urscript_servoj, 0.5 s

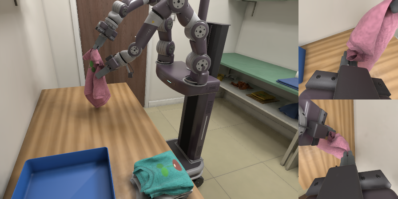R joints -24 15 4 94 -16 33 -62, 546 -10 1134, 59 10 -80, 80 9 60, 3. L joints -13 14 20 114 -11 -21 -10, 550 61 1012, 76 -24 -60, -46 -86 -23, 6. Torso joints 667. Base. Camera 649 942 1326, -35 -82 -45, -93 37 5
servoj([-0.4187, 0.2531, 0.0628, 1.6402, -0.2825, 0.5770, -1.0871]) # right
rq_move(247) # right
servoj([-0.2257, 0.2372, 0.3440, 1.9949, -0.1928, -0.3632, -0.1698]) # left
rq_move(238) # left
set_torso([0.667])
set_base([0.000, 0.000, 0.0000])

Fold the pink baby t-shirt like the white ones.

servoj([-0.3997, 0.1430, 0.0836, 1.7584, -0.2930, 0.5666, -1.0589]) # right
servoj([-0.2480, 0.1346, 0.2837, 2.0085, -0.2186, -0.1213, -0.4179]) # left
rq_move(242) # left
set_base([0.000, 0.000, -0.0001])
